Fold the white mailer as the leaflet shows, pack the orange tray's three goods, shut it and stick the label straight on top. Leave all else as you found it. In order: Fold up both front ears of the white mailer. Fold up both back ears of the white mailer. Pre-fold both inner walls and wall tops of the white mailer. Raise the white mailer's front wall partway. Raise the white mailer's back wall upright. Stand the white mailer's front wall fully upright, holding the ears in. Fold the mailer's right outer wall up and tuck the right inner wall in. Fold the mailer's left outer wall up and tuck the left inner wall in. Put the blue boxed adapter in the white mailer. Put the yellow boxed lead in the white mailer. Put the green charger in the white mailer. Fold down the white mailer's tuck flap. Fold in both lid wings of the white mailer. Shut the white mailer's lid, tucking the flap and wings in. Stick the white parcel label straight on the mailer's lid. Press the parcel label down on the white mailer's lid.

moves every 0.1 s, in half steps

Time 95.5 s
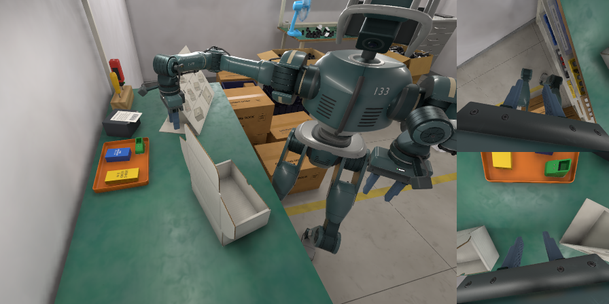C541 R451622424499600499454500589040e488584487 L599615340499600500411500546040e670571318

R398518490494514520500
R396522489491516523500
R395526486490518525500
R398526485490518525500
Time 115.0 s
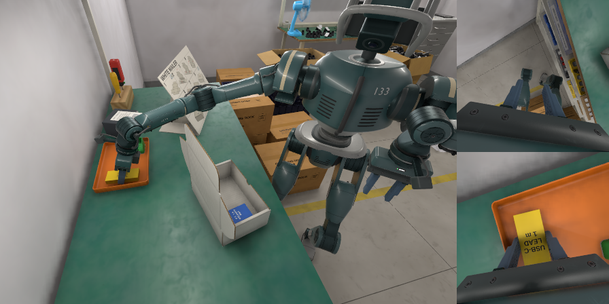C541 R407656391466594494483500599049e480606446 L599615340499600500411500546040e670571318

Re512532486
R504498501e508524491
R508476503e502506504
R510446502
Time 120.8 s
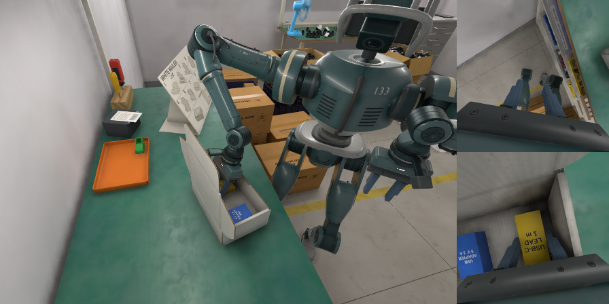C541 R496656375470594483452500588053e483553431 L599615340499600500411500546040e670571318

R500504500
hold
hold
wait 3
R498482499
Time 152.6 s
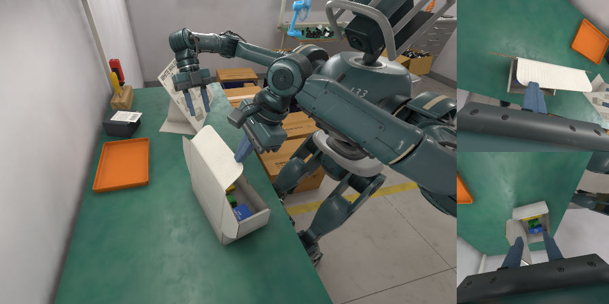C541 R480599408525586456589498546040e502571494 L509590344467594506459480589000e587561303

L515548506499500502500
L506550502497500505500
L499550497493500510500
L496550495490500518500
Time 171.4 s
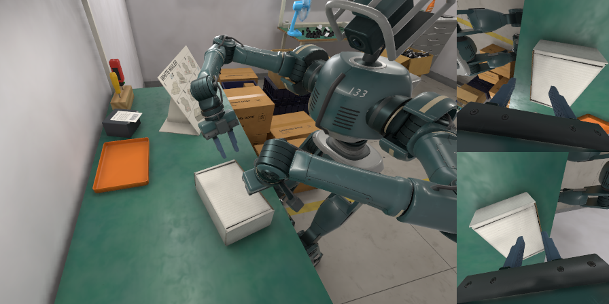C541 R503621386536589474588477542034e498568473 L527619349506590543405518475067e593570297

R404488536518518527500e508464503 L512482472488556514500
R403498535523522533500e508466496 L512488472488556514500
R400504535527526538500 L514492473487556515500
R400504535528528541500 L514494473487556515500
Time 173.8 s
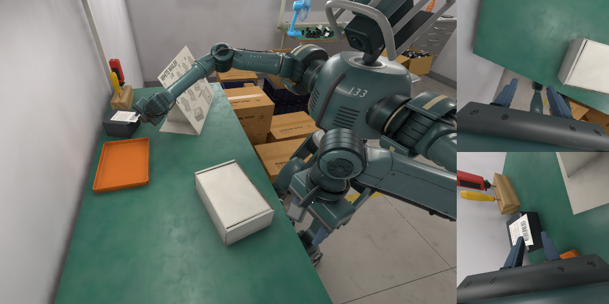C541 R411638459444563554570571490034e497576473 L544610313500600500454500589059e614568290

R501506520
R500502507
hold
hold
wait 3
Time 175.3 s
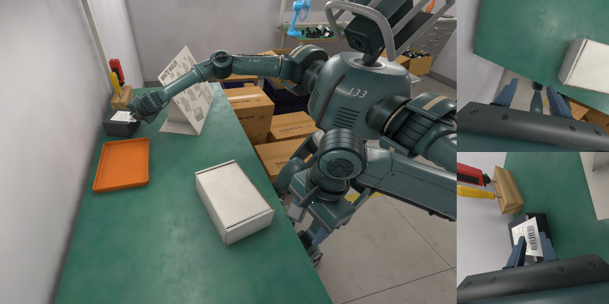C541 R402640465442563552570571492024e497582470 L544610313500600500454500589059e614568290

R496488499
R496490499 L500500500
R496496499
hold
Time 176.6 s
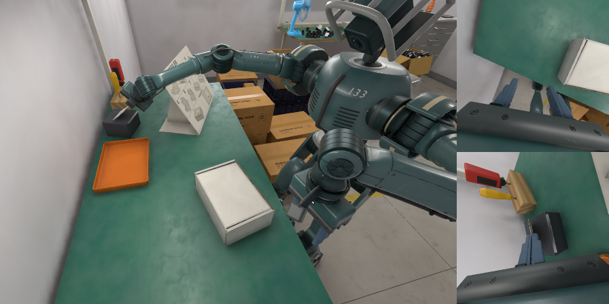C541 R400625465442563552570571492000e497576470 L544610313500600500454500589059e614568290

R500500500
hold
R497478498
R495440494
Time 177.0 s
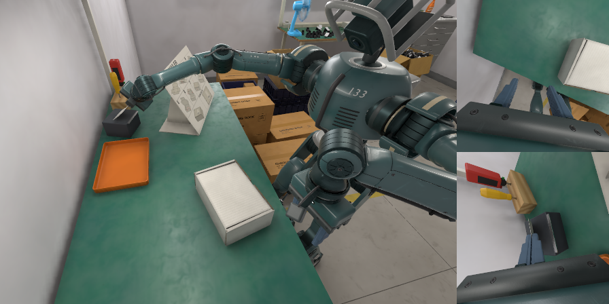C541 R399623465442563552570571492000e497576470 L544610313500600500454500589059e614568290

R499426470500498500500
R508438435500496500500
R517464409500494500500
R522484398500492500500
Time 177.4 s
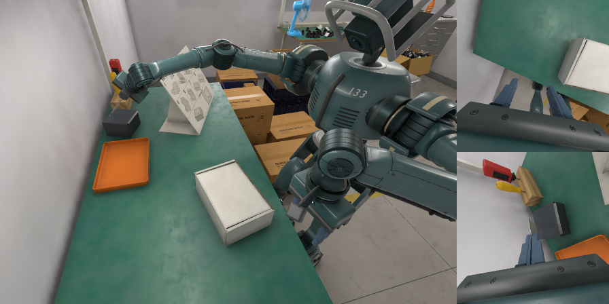C541 R401611452441563550571571494000e497570463 L544610313500600500454500589059e614568290

R524494395500490500500
R526498396500488500500
R532500401500488500500
R543500403500488500500
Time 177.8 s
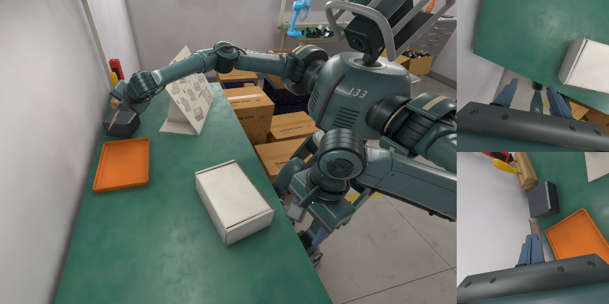C541 R407610429437563545571571500000e499569452 L544610313500600500454500589059e614568290

R559500412500488500500
R575500428500488500500
R583502443500486500500
R590502451500486500500
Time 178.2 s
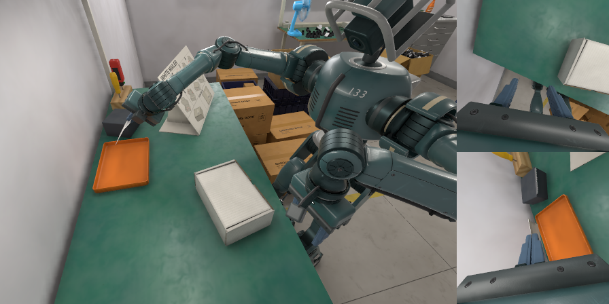C541 R422610412432563538570571508000e500564453 L544610313500600500454500589059e614568290

R595502454501486498500
R596502457501486498500
R596502457500486500500
R597504455500488500500
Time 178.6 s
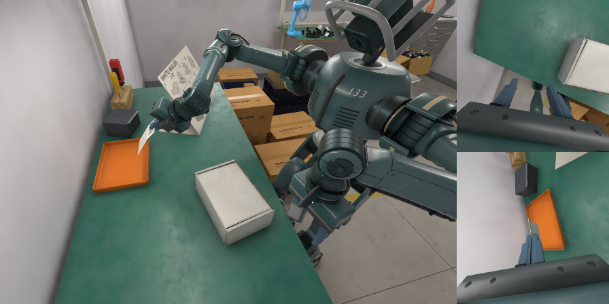C541 R444610401428562530568571516000e501560456 L544610313500600500454500589059e614568290

R597504455501488498500e508482481
R598504453501486498500e510480475
R597502455501486498500
R595502454499488497500
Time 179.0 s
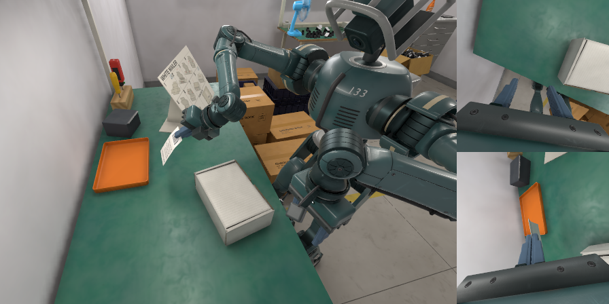C541 R465610391425563523567571523000e503556450 L544610313500600500454500589059e614568290

R595502454498490499500
R595502454500490500500e524482448
R596502452500490500500e537468440
R595502454500490500500e547460435
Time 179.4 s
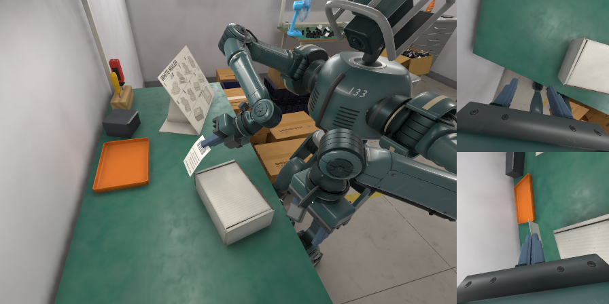C541 R484610382424563517565571528000e508552439 L544611313500600500454500589059e614568290

R588504454500492500500e544472436
R577508456501494498500e545480439
R555514460501496498500e542488446
R529516464e528502459
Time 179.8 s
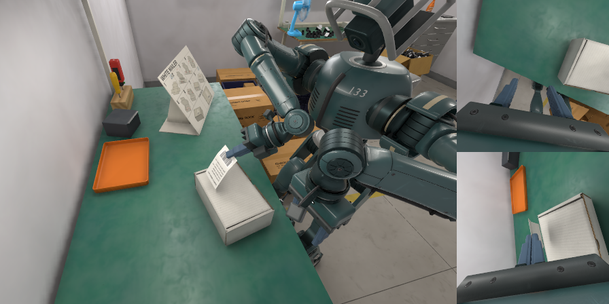C541 R504612370423563512563571532000e518547426 L544610313500600500454500589059e614568290

R513514475
hold
hold
R500500500
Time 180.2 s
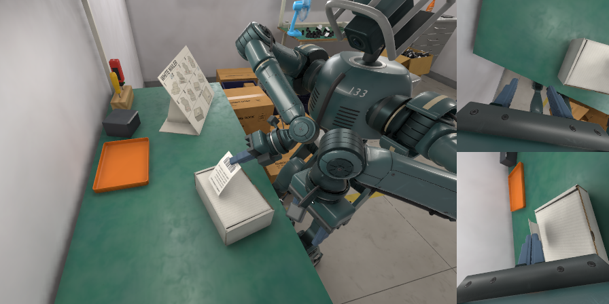C541 R505614367423563512563571532000e520548422 L544610313500600500455500589059e614568290

hold
hold
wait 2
R498508499
R498516496
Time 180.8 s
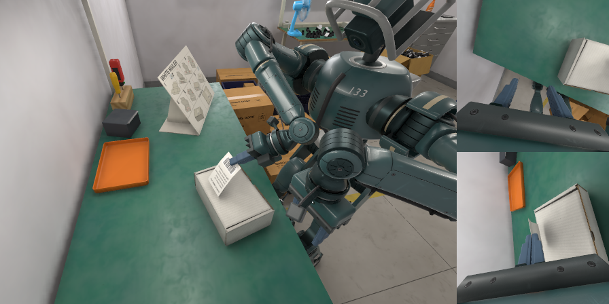C541 R505615367423563512563571532000e520548422 L544610313500600500454500589059e614568290

R499524494
R501528496
R509526501
R520524509
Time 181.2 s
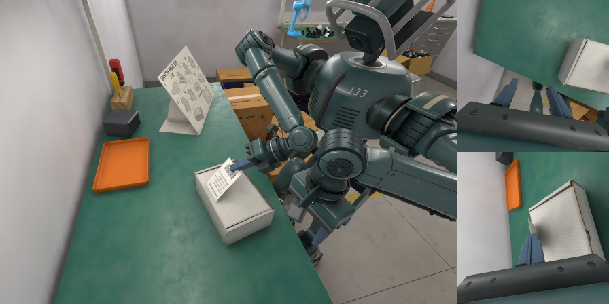C541 R507621367423563512563571532000e520552420 L544610313500600500454500589059e614568290

R524530514
R524536514
R522540510
R517540507
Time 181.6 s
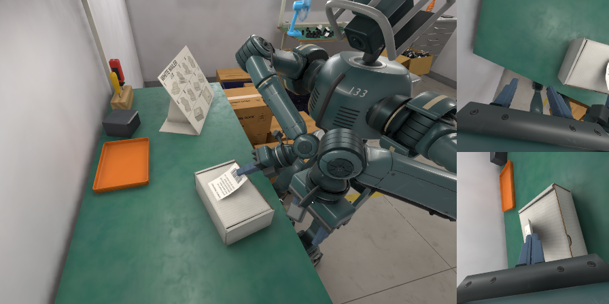C541 R512629369423563512563571532000e520555417 L544610313500600500454500589059e614568290

R511536505
R505530503
R503522502
R500514500500500500514
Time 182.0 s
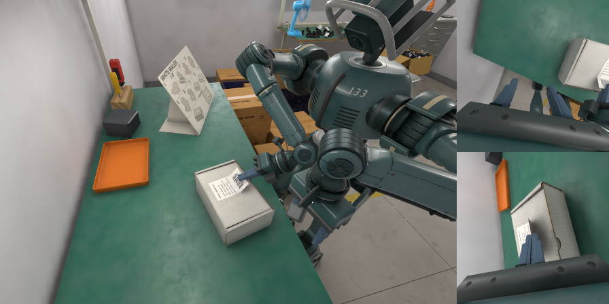C541 R513635370423563512563571532002e520559415 L544610313500600500454500589059e614568290

hold
R497498498
R497494498
R496492499
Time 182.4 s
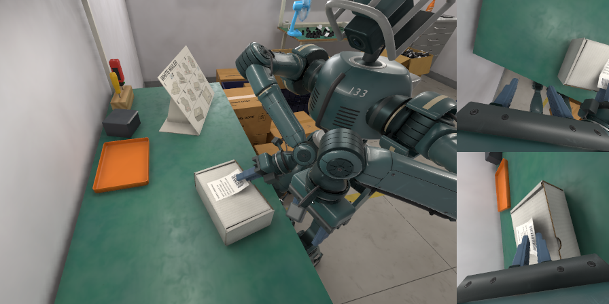C541 R512634370423563512563571532014e520559415 L544610313500600500454500589059e614568290

hold
R502498501
R514498507
R527496514
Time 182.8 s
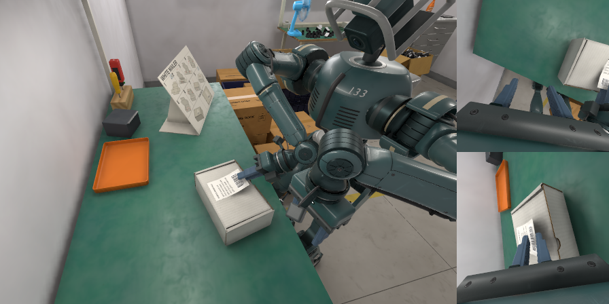C541 R514634371423563512563571532014e520559416 L544610313500600500454500589059e614568290

R533496516
R531496514
R518498510
hold
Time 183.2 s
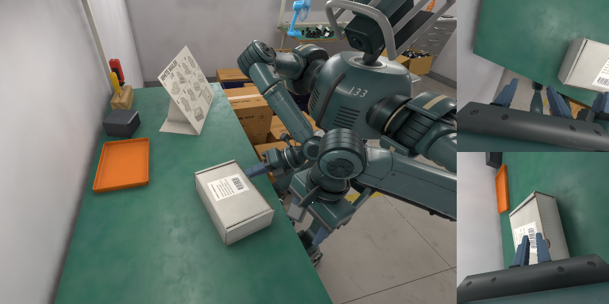C541 R519633373423563512563571532014e521558415 L544610313500600500454500589059e614568290

hold
hold
R493486495491488496486
R486474493480476491500
R475490490471470485500
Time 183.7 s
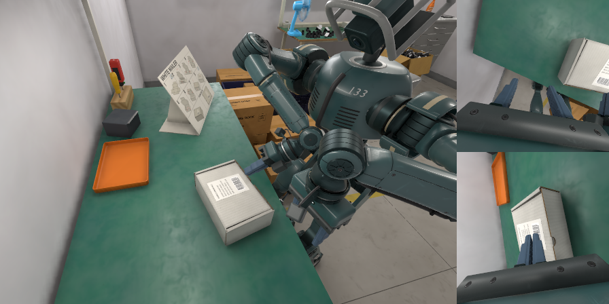C541 R517630372426567496563571532000e518554420 L544610313500600500454500589059e614568290

R470514484470466484500
R470528484474470485500
R477532487479476488500
R488530492487486494500
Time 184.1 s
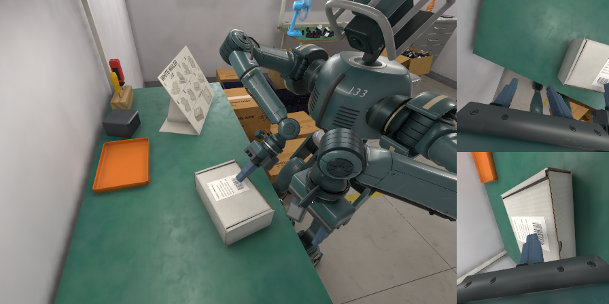C541 R511636369436571469563571532000e508556435 L544610313500600500454500589059e614568290

R497526498
R500518500
R500510500
R495496497
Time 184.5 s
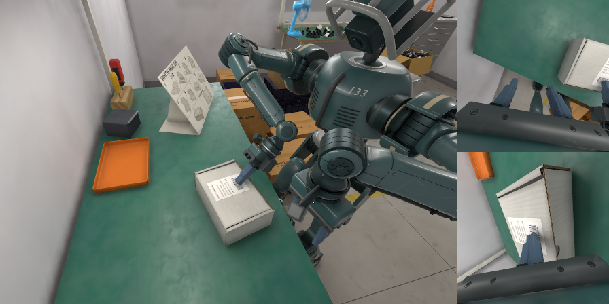C541 R511638369437570468563571531000e507558435 L544610313500600500454500589059e614568290

R486482493
R462480481 L500500500
R451494476
R465508483
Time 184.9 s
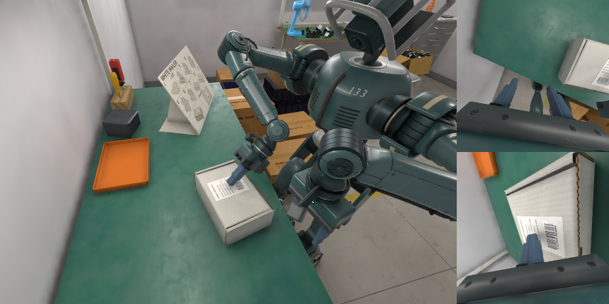C541 R503636365437571468563571532000e506557437 L544610313500600500454500589059e614568290

R487516494
R498516499e502504494
R500512500
R497496498
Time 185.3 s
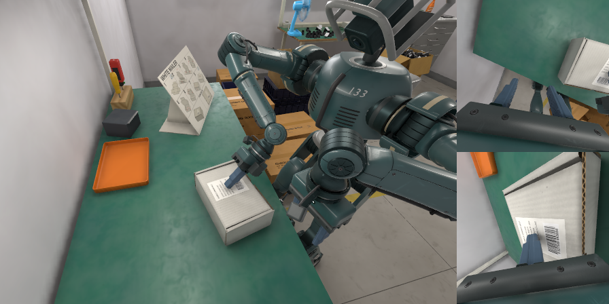C541 R503638365437570468563571532000e506559437 L544610313500600500454500589059e614568290

R487482494
R464482482
R449494475
R464508482
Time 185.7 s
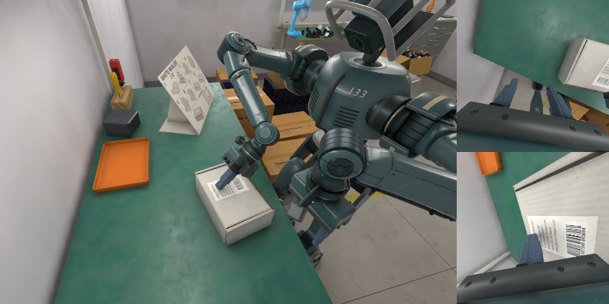C541 R495635361437571468563571532000e506558438 L544610313500600500454500589059e614568290

R489516495
R501516498
R501512498
R497496498
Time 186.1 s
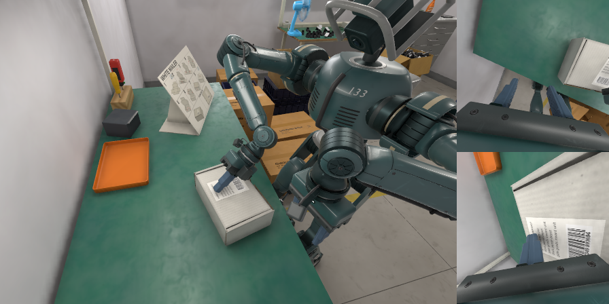C541 R494637360436570468563571532000e506560437 L544610314500600500455500589059e614568290

R492482494
R492480494
hold
hold
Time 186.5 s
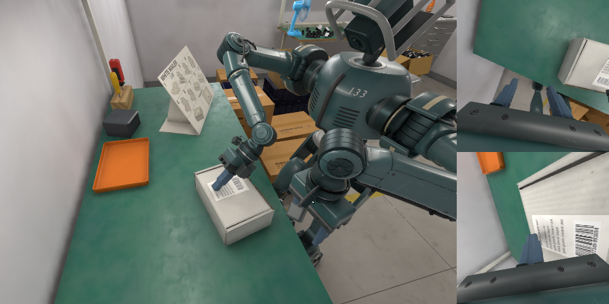C541 R493635360437571468563571532000e506559438 L544610313500600500454500589059e614568290

hold
R508470513500500500540e504476512
R515442527503498499540e505450535
R516434550513486495540
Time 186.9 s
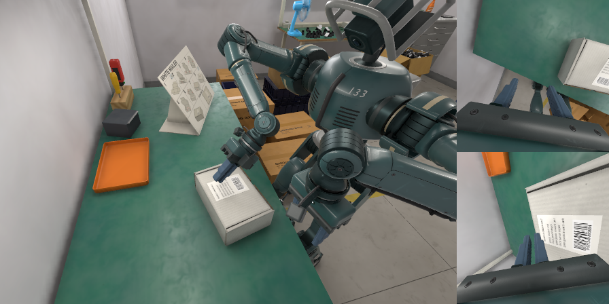C541 R495626364438572468563570535013e506553441 L544610313500600500454500589059e614568290

R510444570527472489540
R506458579537464485540
R505470581541460482534
R502476584539460483500
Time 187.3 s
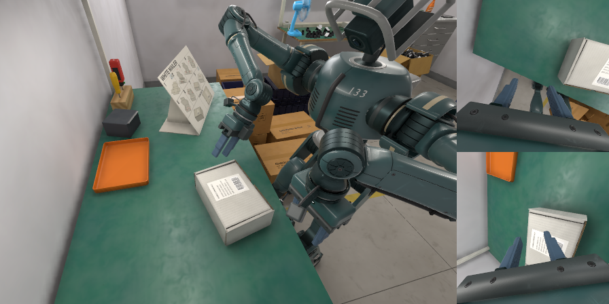C541 R496617381455585475555549568049e507544461 L544610313500600500454500589059e614568290

R499476592535466485500
R499478589521480490500e511492583
R500480578509492497500
R501486559
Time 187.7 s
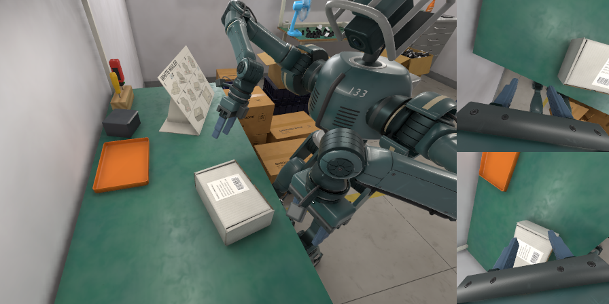C541 R497613400462591481547537580060e508543480 L544610313500600500454500589059e614568290

R499490540
R498496523
hold
R500500500
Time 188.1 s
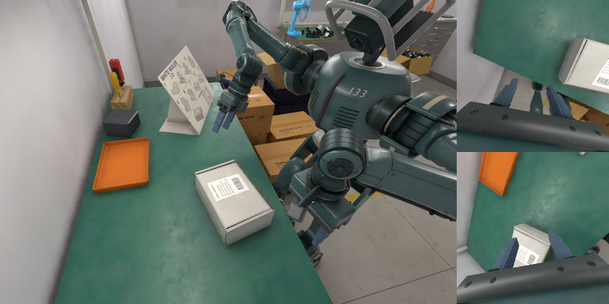C541 R496612404462591481547536580060e510544486 L544610313500600500454500589059e614568290

hold
hold
hold
hold
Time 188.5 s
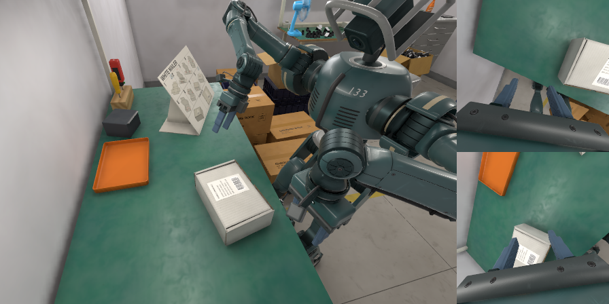C541 R496612404462591481547536580060e510543486 L544610313500600500454500589059e614568290

hold
hold
hold
hold
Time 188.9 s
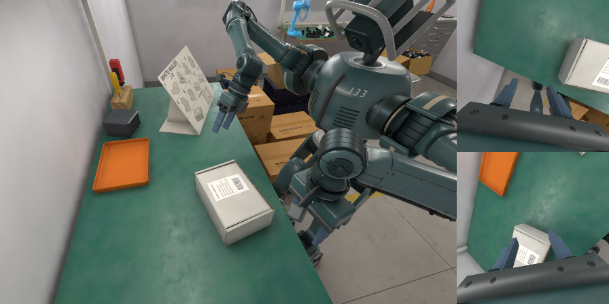C541 R496612404462591481547536580060e510543486 L544610313500600500454500589059e614568290

done
